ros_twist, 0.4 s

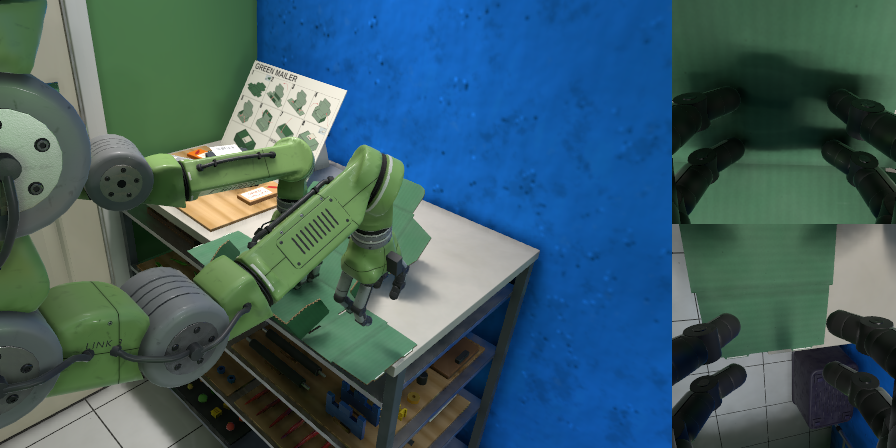R 558 -203 937, 26 8 -96, 97 -1 26, 51, tips 18 -33 146, 18 34 147, -18 34 147, -18 -34 147. L 612 46 837, 1 -1 -100, 2 100 -1, 52, tips 18 33 146, 18 -34 146, -18 -34 147, -18 34 146. Base. Camera -6 -597 1459, 66 57 -49, 68 -73 6

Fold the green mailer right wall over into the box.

right_twist: {linear: {x: -0.068, y: -0.073, z: -0.090}, angular: {x: -0.28, y: -0.53, z: 1.31}}
right_gripper: {position: 0.051}
right_thumb: {thumb_x: 0.000, thumb_y: 0.000, thumb_z: 0.000}
right_index: {index_x: 0.000, index_y: 0.000, index_z: 0.000}
right_middle: {middle_x: 0.000, middle_y: 0.000, middle_z: 0.000}
right_ring: {ring_x: 0.000, ring_y: 0.000, ring_z: 0.000}
left_twist: {linear: {x: -0.003, y: 0.002, z: -0.004}, angular: {x: 0.01, y: 0.02, z: -0.01}}
left_gripper: {position: 0.055}
left_thumb: {thumb_x: 0.000, thumb_y: 0.000, thumb_z: 0.000}
left_index: {index_x: 0.000, index_y: 0.000, index_z: 0.000}
left_middle: {middle_x: 0.000, middle_y: 0.000, middle_z: 0.000}
left_ring: {ring_x: 0.000, ring_y: 0.000, ring_z: 0.000}
cmd_vel: {linear: {x: 0.000, y: 0.000}, angular: {z: 0.000}}
